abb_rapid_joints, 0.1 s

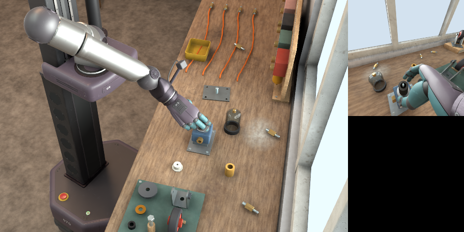R joints 71 48 72 126 55 -19 -51, 525 9 108, 21 53 -82, 93 -38 -1, 48, tips 15 15 125, 24 78 126, 6 79 125, -10 40 66, -22 39 59. Torso joints 682. Base. Camera 1037 -911 1179, -39 58 -71, 82 57 1
MoveAbsJ [70.7,47.7,71.9,125.7,55.1,-18.8,-50.9], vmax, fine, tool0;
g_MoveTo 48.2;
Set_thumb [14.7,15.3,124.6];
Set_index [23.9,78.4,125.8];
Set_middle [6.1,78.7,125.1];
Set_ring [-9.9,40.0,66.0];
Set_little [-21.7,39.1,59.2];
Set_torso [682.3];
Set_base [0.0,0.0,0.0];

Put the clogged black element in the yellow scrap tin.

MoveAbsJ [70.3,48.8,71.7,125.6,53.8,-19.8,-50.5], vmax, fine, tool0;
Set_thumb [14.8,15.4,124.6];
Set_index [23.5,79.0,125.7];
Set_middle [6.5,78.7,125.9];
Set_ring [-9.9,40.0,65.8];
Set_little [-21.0,38.9,58.4];
Set_base [0.1,0.0,0.0];
